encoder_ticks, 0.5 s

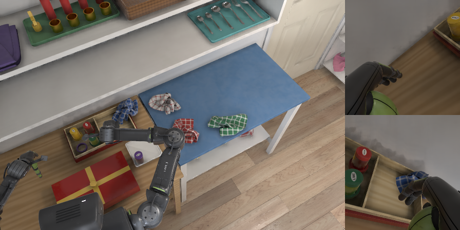R joints 100 47 -93 109 -119 82 -101, 534 -198 939, 2 1 -100, 97 -25 1, 62, tips 15 9 124, 24 85 125, 6 85 125, -10 40 66, -21 39 60. L joints 73 42 -58 106 52 -92 53, 541 179 937, 0 0 -100, -100 0 0, 96, tips 15 12 123, 21 -106 124, 4 -106 125, -13 -107 122, -28 -104 102. Torso joints 326. Base. Camera -255 -215 2206, 50 -21 -84, -44 -90 -4
3188,2580,985,3286,694,2986,894,62,15,9,124,24,85,125,6,85,125,-10,40,66,-21,39,60,2882,2523,1386,3258,2638,1004,2648,96,15,12,123,21,-106,124,4,-106,125,-13,-107,122,-28,-104,102,326,0,0,2048

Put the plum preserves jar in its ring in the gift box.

3202,2786,1001,3514,711,3022,901,62,15,9,124,24,85,125,6,85,125,-10,40,65,-21,39,60,2882,2522,1386,3256,2637,1004,2647,96,15,12,123,21,-106,124,4,-106,125,-13,-107,122,-28,-104,102,326,0,0,2048
